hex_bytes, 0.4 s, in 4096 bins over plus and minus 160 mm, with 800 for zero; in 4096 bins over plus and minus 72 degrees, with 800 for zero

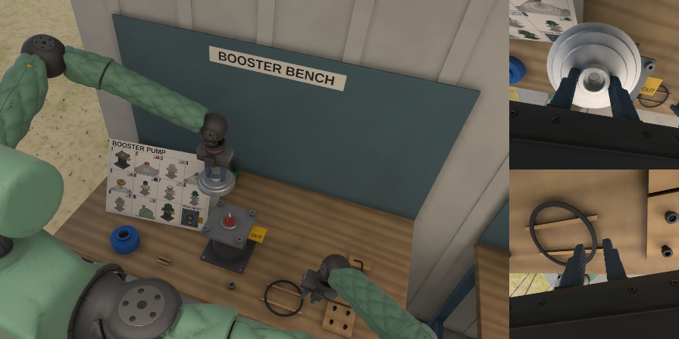R 223 1192 628, -24 97 9, 91 26 -33, 24. L -94 953 941, 0 100 0, 94 0 -35, 42. Base. Camera 1997, 3 70 71, 100 -4 0

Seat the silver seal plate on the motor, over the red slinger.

800804801800800800C72572B1498C800800800B62800800800
